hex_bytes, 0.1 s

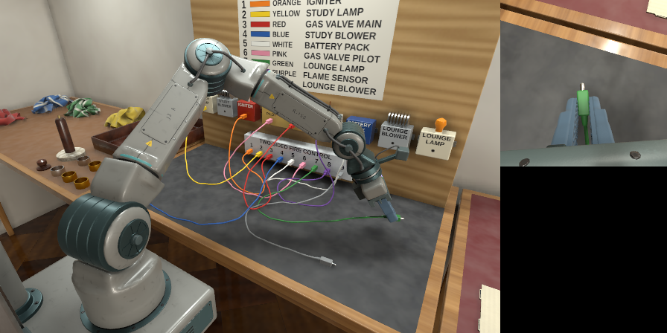R 332 454 609, 53 84 -12, -21 -1 -98, 12. Base. Camera 528, -1 46 89, 100 3 0

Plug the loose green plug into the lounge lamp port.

8657E17A28847FE744FFF800800800
